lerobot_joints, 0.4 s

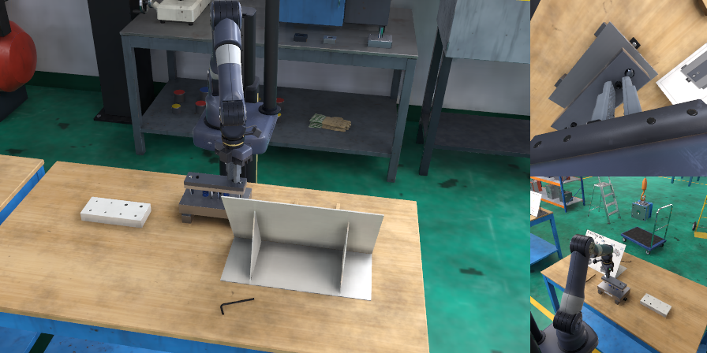R joints -17 39 81 0 61 -135, 520 142 966, 0 0 -100, 47 88 0, 14. Torso joints 523. Base. Camera 1956 489 1969, -82 -14 -56, -18 98 2
{"j1.pos": -17.1, "j2.pos": 38.6, "j3.pos": 81.0, "j4.pos": 0.0, "j5.pos": 60.6, "j6.pos": -134.9, "grip.pos": 13, "t1.pos": 523.0, "forward.pos": 0.0, "left.pos": 0.0, "turn_left.pos": 0.0}

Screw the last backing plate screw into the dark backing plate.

{"j1.pos": -17.2, "j2.pos": 38.6, "j3.pos": 80.9, "j4.pos": -0.1, "j5.pos": 60.9, "j6.pos": -140.5, "grip.pos": 0, "t1.pos": 523.0, "forward.pos": 0.0, "left.pos": 0.0, "turn_left.pos": 0.0}
